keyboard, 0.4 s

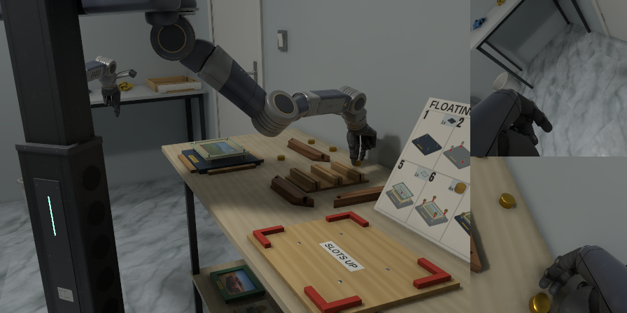R 367 438 1399, 0 100 0, 54 0 84, 32, tips 15 23 125, 24 70 126, 6 70 126, -10 40 66, -21 39 59. L -521 350 1928, 0 100 0, 17 0 -99, 25, tips 15 -19 125, 15 -75 126, 6 -43 74, -10 -40 66, -22 -39 60. Base. Camera 463, -1 28 96, 100 5 0

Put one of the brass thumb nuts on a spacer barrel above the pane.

R> f7 x2 index 0 -1 0 middle 0 -1 0 ring 0 -1 2 little 0 -1 0 L> x1
